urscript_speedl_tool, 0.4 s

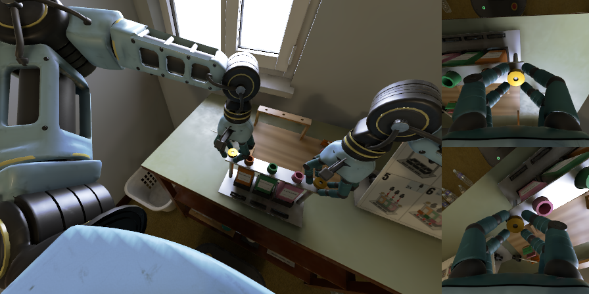R 255 351 174, 0 100 0, -53 0 85, 18, tips 19 -17 131, 19 17 131, -19 17 131, -19 -17 131. L 36 350 270, 0 100 0, -88 0 48, 19, tips 19 17 131, 19 -17 131, -19 -17 131, -19 17 131. Base. Camera 507, 0 77 64, 100 0 0

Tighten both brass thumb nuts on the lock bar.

speedl(in_tool([-0.001, -0.001, 0.000, 0.00, 0.00, -0.03]), a=5) # right
rq_move(218) # right
set_thumb([0.000, 0.007, 0.000]) # right
set_index([0.000, -0.006, 0.000]) # right
set_middle([0.000, -0.006, 0.000]) # right
set_ring([0.000, 0.006, 0.000]) # right
speedl(in_tool([0.001, 0.000, 0.000, 0.00, 0.00, -0.03]), a=5) # left
rq_move(217) # left
set_thumb([0.001, -0.008, 0.000]) # left
set_index([0.000, 0.006, -0.001]) # left
set_middle([0.000, 0.008, 0.000]) # left
set_ring([0.000, -0.008, 0.000]) # left
set_base([0.000, 0.000, 0.000])
